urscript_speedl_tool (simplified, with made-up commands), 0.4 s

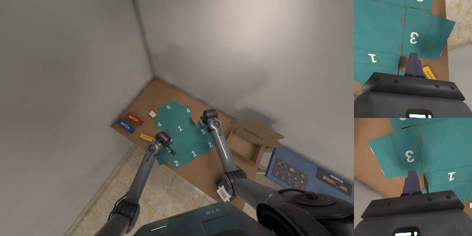R 198 873 277, 0 100 0, -89 0 -46, 0. L -76 873 134, 0 100 1, -89 0 -46, 0. Base. Camera 969, 0 93 36, 100 0 0

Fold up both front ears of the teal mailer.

right: speedl(in_tool([0.218, -0.079, 0.062, 0.00, 0.00, 0.00]), a=5)
right: rq_move(254)
left: speedl(in_tool([0.218, 0.078, 0.063, 0.00, 0.00, 0.00]), a=5)
left: rq_move(255)
set_base([0.000, 0.000, 0.000])
